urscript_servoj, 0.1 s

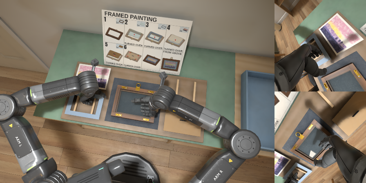R joints 115 37 -96 109 -72 72 -22, 460 -23 102, -1 82 -57, 4 -57 -82, 55, tips 15 12 125, 21 82 125, 4 82 125, -12 83 122, -27 84 110. L joints 120 43 -100 109 99 -99 155, 465 180 86, 1 -42 -91, 1 -91 42, 55, tips 15 -12 124, 21 -82 125, 4 -82 125, -13 -82 121, -27 -84 109. Torso joints 178. Base. Camera 199 -82 1012, 33 8 -94, 18 -98 -2
servoj([2.0109, 0.6461, -1.6739, 1.9007, -1.2628, 1.2485, -0.3790]) # right
rq_move(109) # right
set_thumb([0.015, 0.012, 0.125]) # right
set_index([0.021, 0.082, 0.125]) # right
set_middle([0.004, 0.082, 0.125]) # right
set_ring([-0.012, 0.083, 0.122]) # right
set_little([-0.027, 0.084, 0.110]) # right
servoj([2.0883, 0.7478, -1.7517, 1.8954, 1.7347, -1.7338, 2.7001]) # left
rq_move(108) # left
set_thumb([0.015, -0.012, 0.124]) # left
set_index([0.021, -0.082, 0.125]) # left
set_middle([0.004, -0.082, 0.125]) # left
set_ring([-0.013, -0.082, 0.121]) # left
set_little([-0.027, -0.084, 0.109]) # left
set_torso([0.178])
set_base([0.000, 0.000, 0.0000])

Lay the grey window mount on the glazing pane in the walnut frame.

servoj([1.9960, 0.4928, -1.6642, 1.8738, -1.3162, 1.1794, -0.2509]) # right
rq_move(108) # right
set_ring([-0.012, 0.082, 0.122]) # right
set_little([-0.027, 0.085, 0.110]) # right
servoj([2.0968, 0.9018, -1.7556, 1.9487, 1.7128, -1.7451, 2.6034]) # left
set_ring([-0.013, -0.083, 0.121]) # left
set_base([0.000, 0.000, -0.0001])
